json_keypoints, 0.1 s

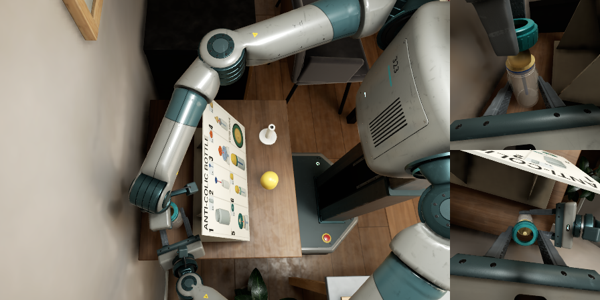R 634 180 178, 0 0 -100, -14 99 0, 61. L 636 176 56, 30 -82 -50, -94 -34 0, 61. Base. Camera 501 321 1068, -4 -35 -94, -100 1 4
{"right": {"points": [633.4, 180.6, 297.7, 639.2, 140.2, 177.9, 628.3, 220.1, 177.6]}, "left": {"points": [600.1, 273.5, 115.2, 597.6, 161.8, 55.5, 673.7, 189.4, 55.6]}, "base": [0.0, 0.0, 0.000]}

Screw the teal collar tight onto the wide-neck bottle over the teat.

{"right": {"points": [632.7, 180.7, 273.4, 638.5, 142.6, 153.5, 628.1, 218.6, 153.4]}, "left": {"points": [600.2, 273.2, 114.7, 600.7, 162.7, 54.9, 670.8, 188.1, 55.0]}, "base": [0.0, 0.1, 0.000]}
